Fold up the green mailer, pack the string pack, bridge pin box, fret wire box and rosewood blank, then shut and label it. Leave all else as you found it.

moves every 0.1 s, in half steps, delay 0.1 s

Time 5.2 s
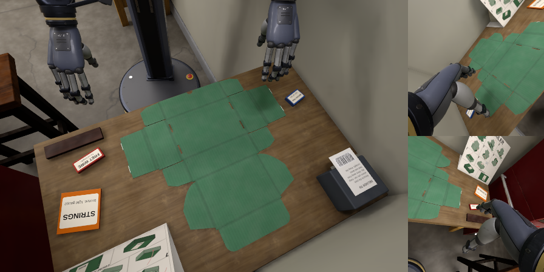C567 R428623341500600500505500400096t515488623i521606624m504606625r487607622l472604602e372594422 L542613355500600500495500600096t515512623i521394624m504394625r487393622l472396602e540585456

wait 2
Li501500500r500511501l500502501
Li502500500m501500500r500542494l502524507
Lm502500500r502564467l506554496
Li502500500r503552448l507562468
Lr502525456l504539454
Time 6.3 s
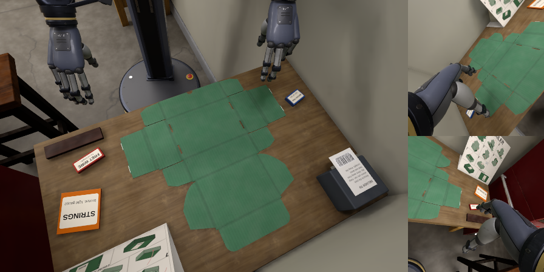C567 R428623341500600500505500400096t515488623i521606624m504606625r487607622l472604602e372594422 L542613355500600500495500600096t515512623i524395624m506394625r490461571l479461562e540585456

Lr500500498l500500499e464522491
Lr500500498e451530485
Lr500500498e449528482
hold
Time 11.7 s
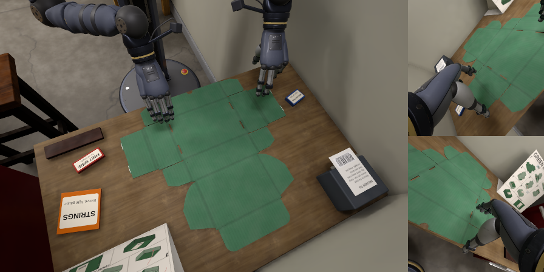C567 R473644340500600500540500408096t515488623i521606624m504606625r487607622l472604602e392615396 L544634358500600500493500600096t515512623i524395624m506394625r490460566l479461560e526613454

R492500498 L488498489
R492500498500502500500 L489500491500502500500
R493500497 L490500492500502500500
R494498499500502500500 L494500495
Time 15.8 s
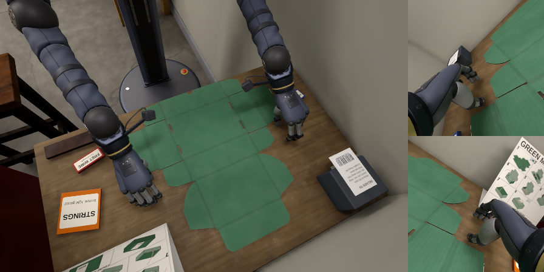C567 R469656279523596484541476412046t514516624i521577626m504578626r488579622l472580610e399600368 L568656324520597483460524588046t514484624i524422625m506422625r490460566l478461560e531605430

R498512501 L502512503
R497512507 L500512507
R495512513 L497512514500498500500t502502500
R492512520500504500500t502497501 L495512521500496500500
R486510529503510501500t502494501 L490510531503488501500t502506501
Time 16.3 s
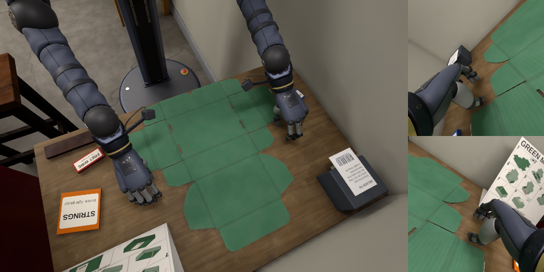C567 R468656280523596484541476412043t514520624i521577626m504578626r488579622l472580610e398601369 L568656325520596483459524588043t515480624i524422625m506422625r490460566l478461560e530606432

R480510538504514502500t502492501 L487510541504480502500t501509501e482520530
R475510541504516502500t501490501 L486510543504480502500t501510501e491516533
R477510540504514502500t500490501 L488510542504482502500t501511501e489514530
R485506527504510502500t499489501 L492508530504488502500t500511501e488512521
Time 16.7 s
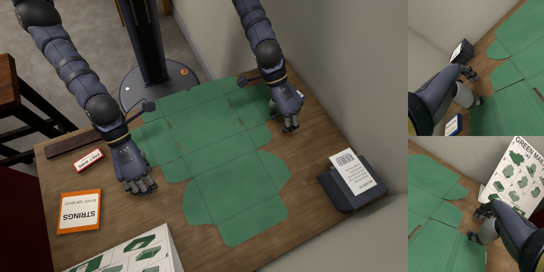C567 R465657286521596484533478408042t517521624i521577626m504578626r488579622l472580610e395607377 L565656332520597486449522583042t516479623i524422625m506422625r490460566l478461560e528609438

R492502513t498489501 L496502515503494501500t499511501e492506510
R498490501t498490501 L499490503t499510501
R501480494 L502478496t499509501
R501480494t498498500 L504480495t499501500
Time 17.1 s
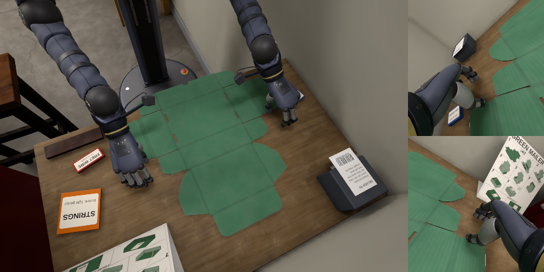C567 R463656290520597485529480407051t516512625i521577626m504578626r488579622l472580610e394609381 L564656336520597489444521581051t516488625i524422625m506422625r490460566l478461560e526610440

Rt499505499 Lt499495500
R500498500t500506499 Lt499493499
hold
Rt500503500 Lt500497500
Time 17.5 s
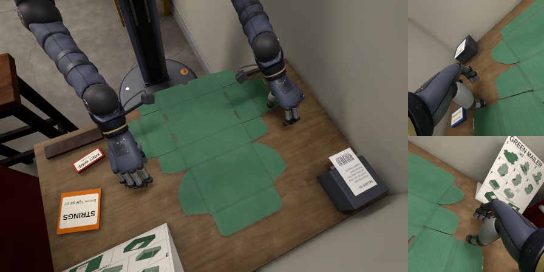C567 R463653289520597485529479407049t515513625i521577626m504578626r488579622l472580610e394608380 L565653335520597489444521581050t515487625i524422625m506422625r490460566l478461560e527610440

hold
R520492518504498492500t500492500i500509499m500508499r500508500l500509500 L483492517498504504500t500498500i500502500m500501500
R557480551515492480500t500483500i500517500m500517500r500517500l500513498 L452480547496512512500t501488498i500507499m500506499r500500498l501500499
R580472571521486471500t500477500i500524500m500523500r500519500l500517495e506504508 L431474572494520516500t500496500i500502500m500502500r500500499l501500500
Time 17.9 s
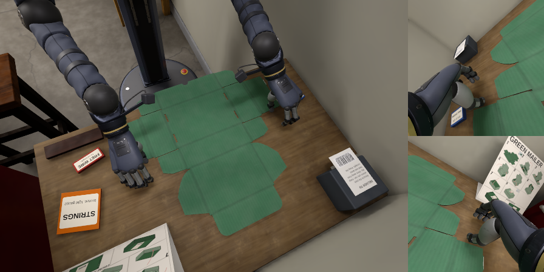C567 R465653290522597486529480406050t515515625i521579626m504580626r488580622l472583610e394609381 L563653336519597488445521581047t515484624i524422625m506422625r490460566l478461560e527610442

R583474571521486471500t500479498i500518499m500521499r500518500l500515493e499498496 L424474579490522514500t501487498i500506499m500506499r500500498l500500498
R574482561519488475500m500513499e499496491 L422480578487518514500t500504501i500498501m500499501r500500501l500500501
R563488549515490480500i500505499r500508500e505498494 L420486575486516512500
R553494539510494486500e507496493 L417492574484514511500i500497500
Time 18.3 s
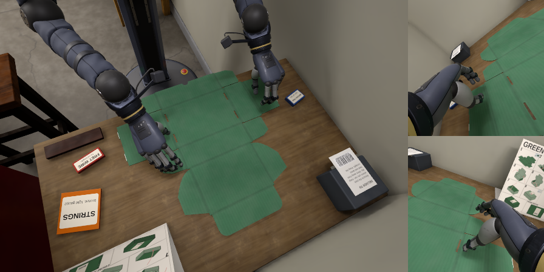C567 R483647306541591503535488407096t515490623i521603625m504605625r487603622l472601604e395609381 L547647352507598480455521587031t516474623i524428625m506427624r490460565l479461558e526614463

R545500530505496494500e508492487 L415496578480510509500
R536506521503498498500e509492484 L410502584475508505500
R531514517e513496491 L401506593467506498500
R525518512e517500500 L399508594461504496500
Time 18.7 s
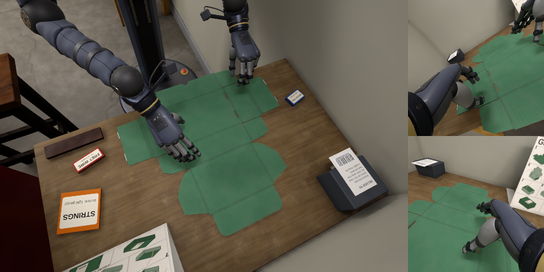C567 R493647313547588509537490408096t515488623i521606624m504606625r487607622l472602603e397608379 L528646368499594465461532586041t515481624i524425625m506425625r490460566l479461560e517613487

R517520507e516502506 L402510587457504491500
R508520504e511502505 L417516570458504488500
R504518502e505502504 L436520544462504487500
R502516499e502500503 L458526520464504486500e419484488
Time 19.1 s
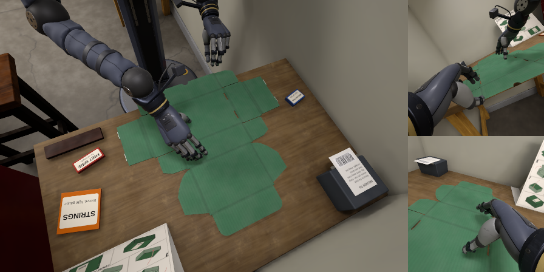C567 R497651315547588510537490408096t515488623i521606624m504606625r487607622l472602603e400608379 L508647386503579438466559573041t515481624i524425625m506425625r490460566l479461560e486603509

R501516497 L472536502465502485500e461508468
R500514500 L482542491465500485500e491524455
R501512502 L486546483466500487500e510536444
R500512500 L491542480472500488500t500497500m500501500e522536444
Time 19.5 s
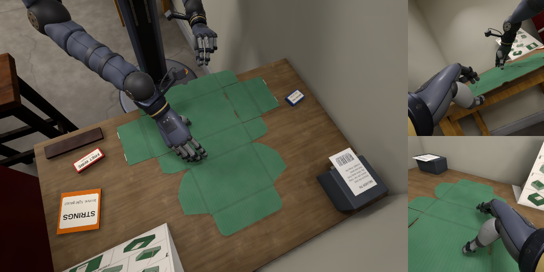C567 R497654314547588510537490408096t515488623i521606624m504606625r487607622l472602603e400608379 L501653387510559420475579555041t515481624i524425625m506425625r490460566l479461560e474604503

R500514500 L494530477479498490500t500491499i500503500m500504499r500500499l500500499e526530453
R500512500 L497516475488498494500t500497500i500500501m500501500r500499500e527524465
R500512500 L503508476492500496500t500492499i500503500m500504499r500500498e522516475
R499512503 L507502475t500504500i500501500m501500500r500500501l501500500e522514480
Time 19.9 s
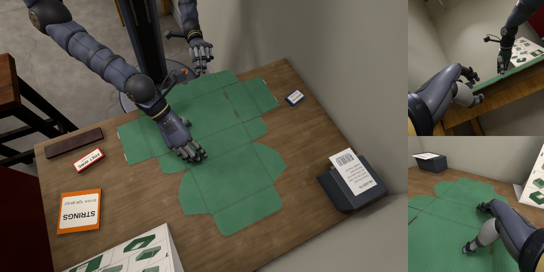C567 R498656314547588510537490408096t515487622i521606624m504606625r487607622l472602603e401608379 L500660382515544411481589541033t515475624i524426625m506427625r490460566l478461559e479610493

L511502473497500499500e527512483
Rr499500499 L514500471r500500501l500500501e532512483
Rt499502500 L518500470e528512481
L516500477500502500500
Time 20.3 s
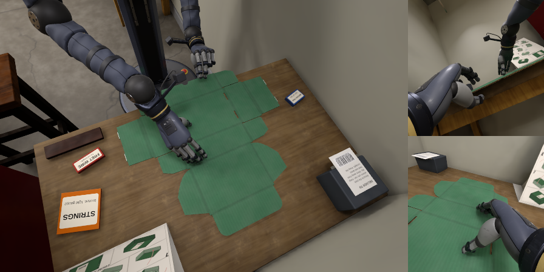C567 R497657314547588510537490408096t516487623i521606624m504606625r488607622l472602603e401608379 L502660376515541410482591538036t515478624i524427625m507428625r490460566l479461559e485613489

L509502489
hold
Rt499503501r500499501
Rt499504501
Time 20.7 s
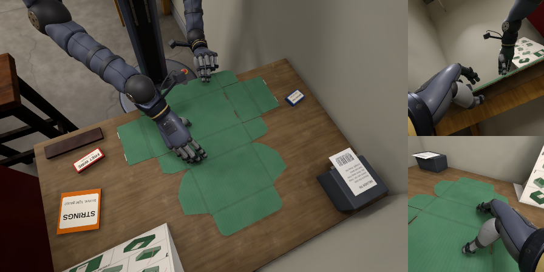C567 R497657314547588510537491408096t516487622i521606624m504606625r488608621l472603603e401607379 L504660373514541410482591538036t515479624i524427625m507428625r490460566l478461560e488614486

Rt499505501
Rt498506501
Rr499498501
Rt498504500
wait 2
Rt498504501r500497501
hold
Rt497504501
hold
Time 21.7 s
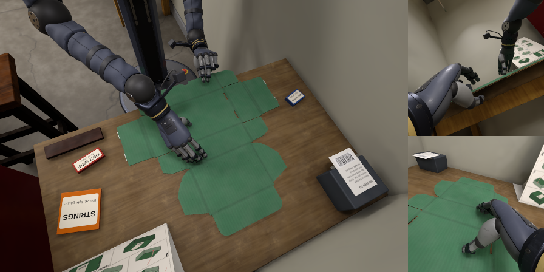C567 R497657314547588510537491408096t516488622i521606624m504606625r488607622l472603603e401608379 L504660373514541410482591538036t515479624i524427625m507428625r490460566l478461560e488614486

hold
hold
Rr500497500
Rt496504501
hold
Rt496505501
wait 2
Rr499499501 Lt500495500i500504500m500504500
R498514501497502499500
Li500505500m499504500
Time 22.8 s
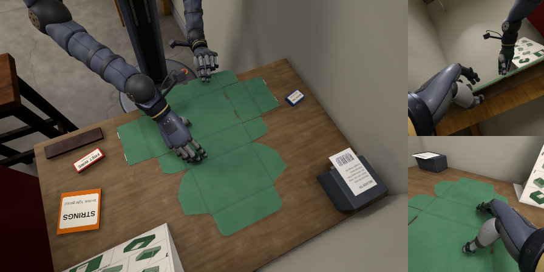C567 R498657315547588510537491408096t515489623i521606624m504606625r488606622l472603603e401608379 L504660373514541410482591538033t515477624i524429625m507429625r490460566l478461560e488614486

Rr499500500 Lt500497500i500505500m500504500
Lt500497500m500504500
Li500505500m500504500
L502500499t500497500i500505500m500504500
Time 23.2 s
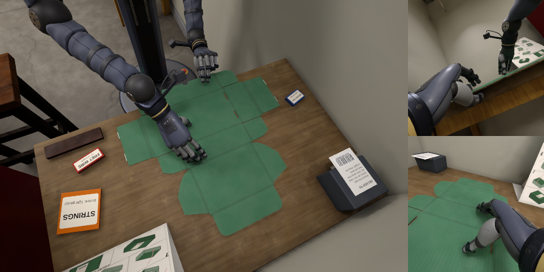C567 R497656315547588510537491407096t515489623i521606624m504606625r487606622l472603603e401608379 L504660373514541410482591538023t515473624i524435625m507434625r490460566l478461560e488614486

Lt499497500i500505500m500504500
Rr499501500 Lt499496500i500505500m500504500
Lt500496500i500505500m500504500
Lt500496500i500505500m500504500
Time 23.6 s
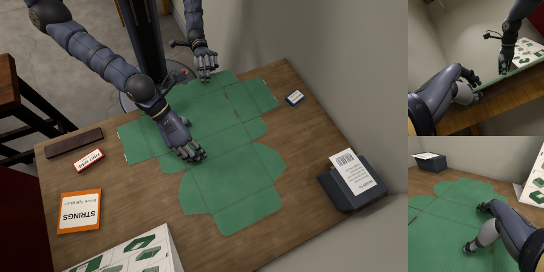C567 R497656315547588510537491407096t515489623i521606624m504606625r487606622l472603603e401608379 L504660373514541410482591538014t515469624i524441625m506439625r490460566l478461560e488614487

Lt500496500i500505500m500504500
L503500498t500496500i500505500m500505500
L503498498t500501500i500505500m500505500
Rr500500499 L504494495m500505500
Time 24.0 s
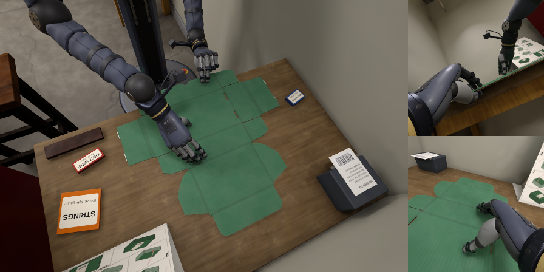C567 R497656315547588510537491407096t515489623i521606624m504606625r487607622l472603603e401608379 L504660373514541410482591538005t515466624i524447626m507445625r490460566l478461560e488614487

L503490493t500498500i500501500m499500500
L503488493t501483495i498507497m499505497r500500498l501500498
L503490493t503469487i496513493m499511493r500500497l501500497
Rt496504500r500500501 L504488492503500501500t505462480i495517491m499515490r500500497
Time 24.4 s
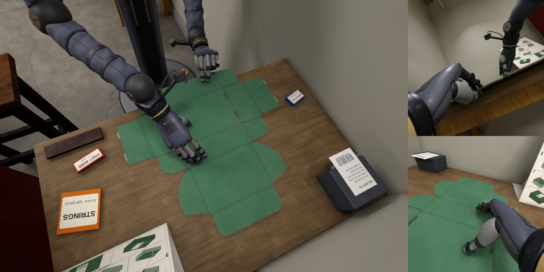C567 R497657315547588510537491407096t516489623i521606624m504606625r487607621l472603603e401608379 L505658372514541410482591539000t515465624i523451625m506449624r490460565l479461559e488614487

R498516501 L503486491504500502500m499513492r500500497l501500497
R498518501 L502484489507500503500t506464481r500500497
R498520501 L503482486513500505500r500500497l501500498
R499524503 L505478482526500513500r500500497l500500498
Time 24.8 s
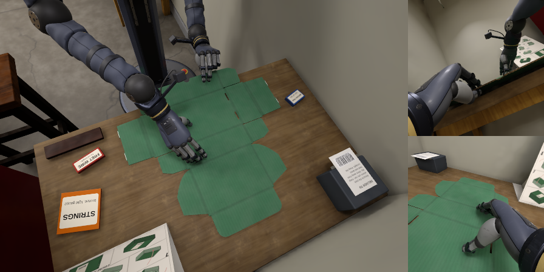C567 R497656314547587510537491407096t516490623i521606624m504606625r487607622l472603603e401608379 L506655371514545412481588543000t514463624i523452624m505450623r490460562l479461556e488613489

R499528503 L506474477540500519500l500500498
R499528503t494503500 L506474474546502521500r500499497l500500498
R499528503 L506476474548502523500
Rr500499500 L507478471546500521500l500499498e491508477
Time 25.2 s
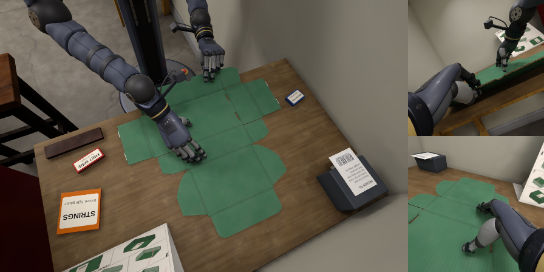C567 R497657314547587510537491407096t517490623i521606624m504606625r488608622l472603603e401607379 L507652369505571429470569566000t514463624i523452624m505451623r490460559l479461553e486612493

L507480468544500518500t505472488i496512494m500509495l500499499e503514462
R499528503t493503500 L507482471541498513500t502490497i499504498m500503498l500500501e509516453
L505486472536496507500t500501500i500499500m500499500r500500501e510516447
L507488471533494502500t500502500i501498500m498498500e513516445
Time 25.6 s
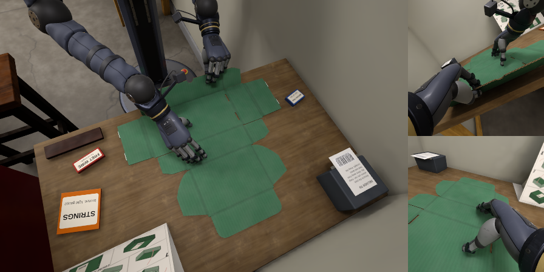C567 R497657314547587510537491407096t517490622i521606624m504606625r488608621l472603603e401607379 L508649365496589455463541583000t514465624i523452624m507451623r490459558l479460553e486614486

Rr499498500 L507488471529494500500t501498499i500499500m499499500e523516442
Rt492503500 L510490472526498502500t502496498i500498500m500498500e539514447
Rr499498501 L511494470521500505500t502497498i500494500m500494500e549512447
L513496469517500507500t504501499i501486501m500488502r500500502l500500502e547508448
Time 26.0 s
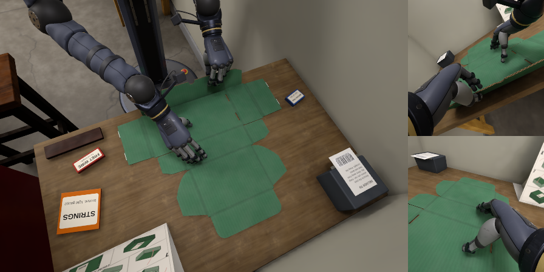C567 R498657314548587510536491407096t517490622i521606624m504606625r487608621l472603603e402607379 L510647361496596474460523589008t512473625i523450624m505449622r491459559l479460553e491617475

L513496469516500506500t505496499i501489501m500491502r500502503l500501504e542506449
Rt491503500 L513496466513500505500t505498499i500488501m501489502r500500506e539502451
L513498466512500506500t505495499l500500504e538500452
Rr500497501 L513502466511500505500t505497499i500492501m501492501l501500502e543498456
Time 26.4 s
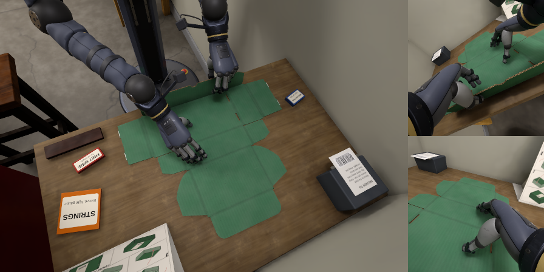C567 R498657314548587510536491407096t517490622i521606624m504606625r487607621l472603603e402608379 L512646356492598484459511591029t513480625i524436625m506436625r491460563l478461557e500618465

L513504466511500505500i500495500m500495500r499500502e548496457
L513506466508500504500t505496498i500495500m500495500l500500501e542494462
L512506468505500504500t504496499i500495500m500495500e532492466
L511508470505500504500t504496499e527492469
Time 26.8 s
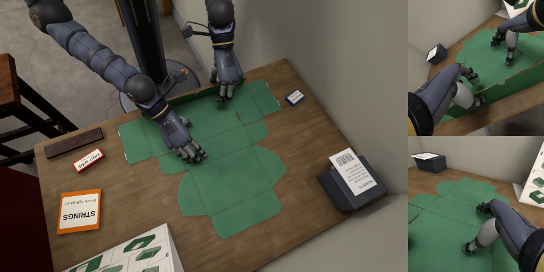C567 R498657314548587510536491407096t516490622i521606624m504606625r487607622l472603603e402608379 L515647351489599490459504591040t515484624i524429625m506429625r490460566l479461559e509618457

L512510475506500501500t503496499i500496500m500496500e527492472
L510512476504500502500e526494477
Rr500497501 L511512478e521494481
Rt492503500 L509510484503498501500t502492500e514496488
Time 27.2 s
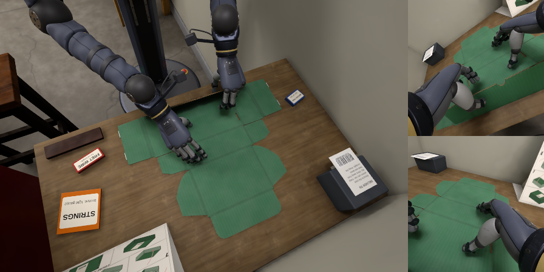C567 R498657314548587510536491407096t516490623i521606624m504606625r487607622l472603603e402608379 L516649346487599494459501591048t516488624i524424625m506424625r490460566l478461559e515616451

Lt501491500
L503504493500500500500t501490500
Lt500490500
hold
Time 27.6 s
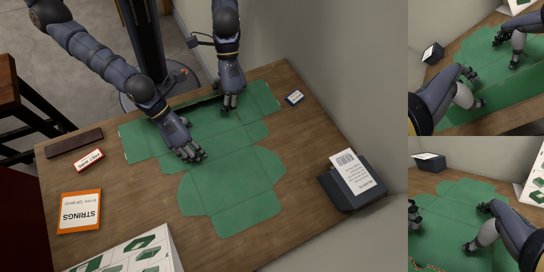C567 R498657314548587510536491407096t517490623i521606624m504606625r488607622l472603603e402608379 L517649345487599494459500591047t517486624i524424625m506424625r490460566l478461559e517615450

Rt492503500 Lt500491500
Rr500496501
Lt500491499
hold
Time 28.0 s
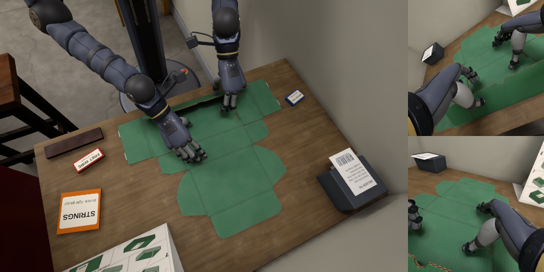C567 R498657314548587510536491407096t517490623i521606624m504606625r488607622l472603603e402608379 L517649345487599494459500591045t516484625i524424625m506424625r490460566l478461559e517615450

Rt493503500 Lt499492499
hold
hold
hold
Rr499497501 Lt499494499
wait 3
Lt499495500
Rt493502500
hold
L508506490500502500500
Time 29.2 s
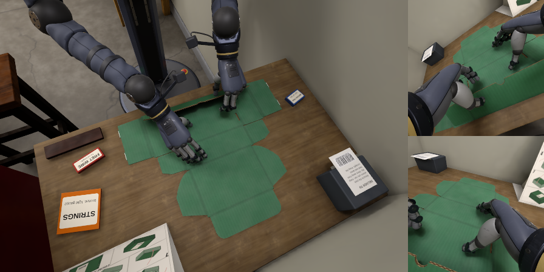C567 R498657314548587510536491407096t517490622i521606624m504606625r488607622l472603603e402608379 L517649345487599494459500591044t515483625i524424625m506424625r490460566l478461559e517615450

Rt494503500 L510508483500504500500t499495499e522492490
L512510482500504500500t499495499e529490490
L511510488500504500500e526492492
Rr498497501 L509508492e515494494
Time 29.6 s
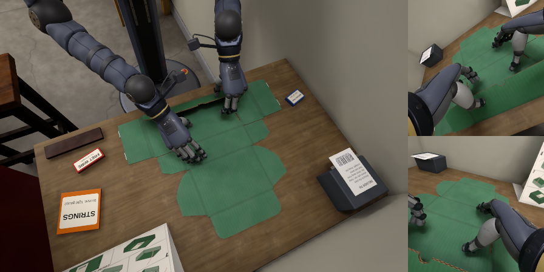C567 R497657314548587510536490407096t517491622i521606624m504606625r488607622l472603603e402608379 L517649343487599494461500592048t515487625i524424625m506424625r490460566l478461559e520614448

L507508493
Lt498490499
Rr499496501
Lt499489499
Lt499488499
hold
Lt499487499
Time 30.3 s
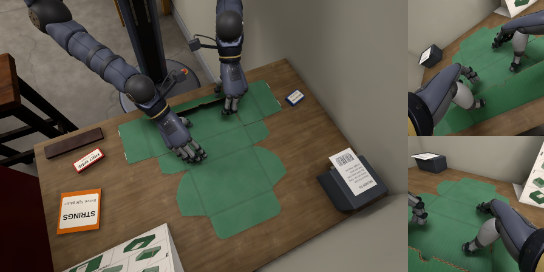C567 R498657314548587510537490407096t517491622i521606624m504606625r487607622l472603603e402607379 L518649343487599494462500592048t515487624i524424625m506424625r490460566l478461559e522613447

hold
Lt499487499
Lt499487499
L507508493t499487499
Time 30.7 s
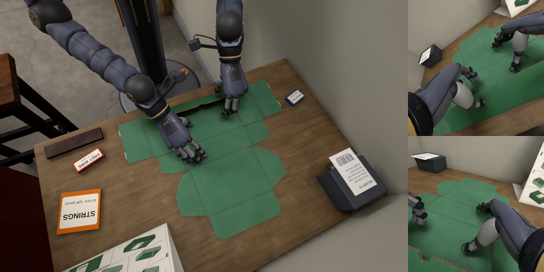C567 R498657314548587510536490407096t518491622i521606624m504606625r487607622l472603603e402607379 L518649343487599494462500592047t514486624i524424625m506424625r490460566l478461559e522613447

Lt500487499
hold
Lt500487499
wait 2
Lt500486498
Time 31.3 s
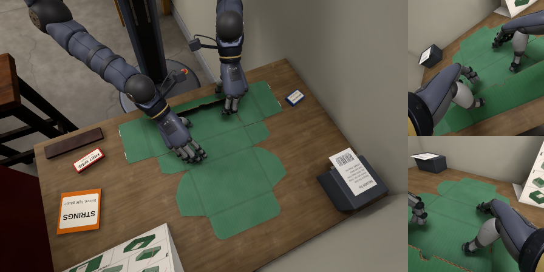C567 R498657314548587509536490407096t518491622i521606624m504606625r487607622l472603603e402608379 L518649343487599494462500592046t514485625i524424625m506424625r490460566l478461559e522613447

hold
hold
Rr500495501 L505508494
Rt492501500 L505506497t501488498
L500498507498500497500t501488499
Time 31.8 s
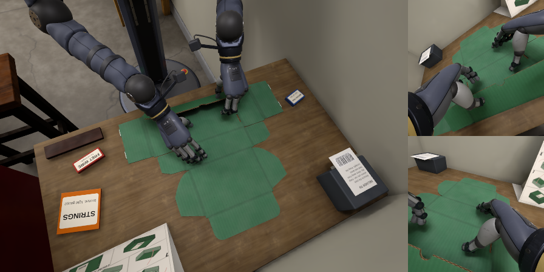C567 R498657314548587509536490407096t518492623i521606624m504606625r487607621l472603603e402608379 L518649343487599494462500592044t514484625i524424625m506424625r490460566l478461559e522613447

L495488521495500496500
R499526506 L488486532491500497500t501492499
R497524507 L486490539489500495500t501497499
R497520507r500497501 L486498539488500494500t501500500
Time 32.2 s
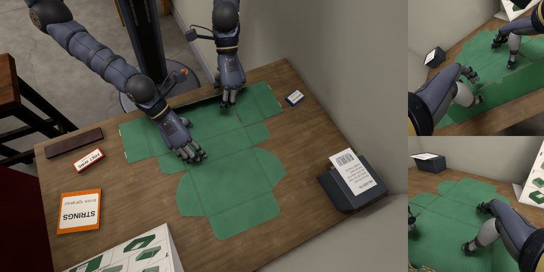C567 R498657314548587509536490407096t518491623i521606624m504606625r488606621l472603603e402608379 L516646348489599489462506592035t515475624i524424625m506424625r490460566l478461559e522615453

R498516504 L486504536485500493500t501503500
R498514504r499498501 L485508537484500494500t500505501
R498512504 L485508537483500493500t500506500
L490506524487500495500t500506501
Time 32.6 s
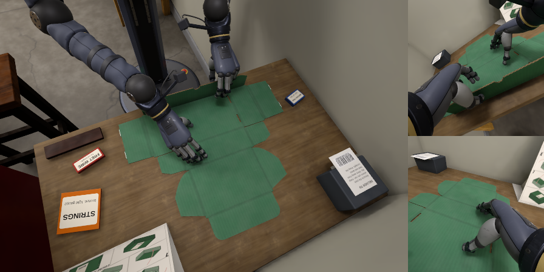C567 R498656314548587509536490407096t517492623i521606624m504606625r487605622l472603603e401608380 L513647356494597478463518591039t516478624i524424625m506424625r490460566l478461559e519616467

L497504509t500503500
Rr500499500 Lt500502500
hold
Rr501501500
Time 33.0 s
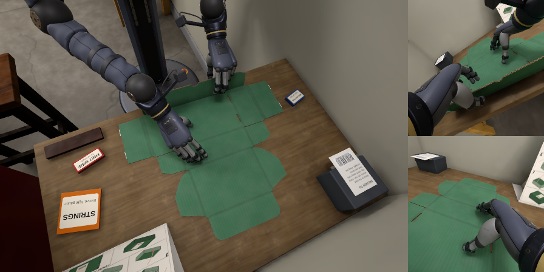C567 R498656314548587509536490407096t516492623i521606624m504606625r487605622l472603603e402608380 L512647359496596474463523590043t515482624i524424625m506424625r490460566l478461559e517616473

hold
hold
Rr500501500
hold
hold
hold
Rt494500499
hold
Rt495500500
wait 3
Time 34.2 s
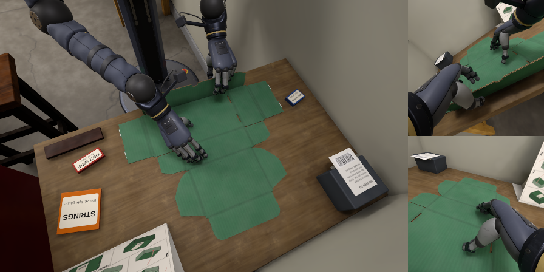C567 R498656314548587510536490407096t517492623i521606624m504606625r488607622l472603603e401608380 L512647359496596474463523590043t515483624i524424625m506424625r490460566l478461559e517616473

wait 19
Rt495500499
hold
hold
hold
Rr500500499
hold
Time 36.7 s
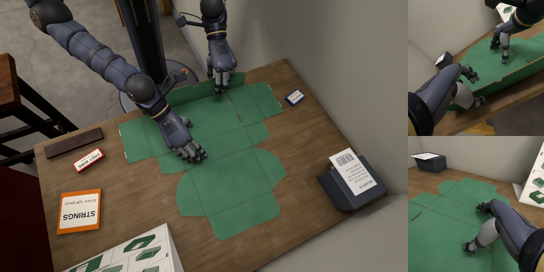C567 R498657314548587510536490407096t517492622i521606624m504606625r488607622l472603603e401608380 L512647359496596474463523590043t515483624i524424625m506424625r490460566l478461559e517616473

hold
Rt495500500
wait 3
R497516502 L509496484507502503500
R497518502 L516492470513504505500
R498522501 L519494465516504506500
